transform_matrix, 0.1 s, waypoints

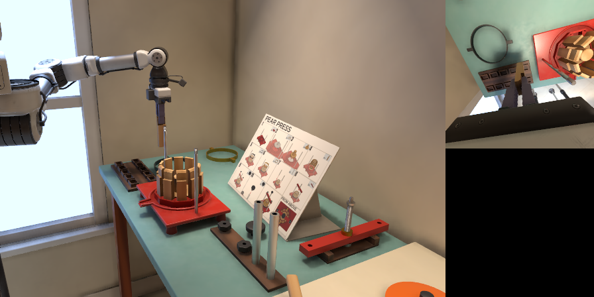R 702 196 1004, 0 1 -100, -4 -100 -1, 10. Base. Camera 228 -1065 1349, 48 82 -32, 87 -50 2
matrix: 0.999 -0.040 0.001 0.702 -0.040 -0.999 0.007 0.196 0.001 -0.007 -1.000 1.004; gripper: 0.010
base: 0.000 0.000 0.000

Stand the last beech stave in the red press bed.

matrix: 0.973 0.233 0.007 0.712 0.233 -0.973 0.007 0.159 0.008 -0.005 -1.000 1.014; gripper: 0.000
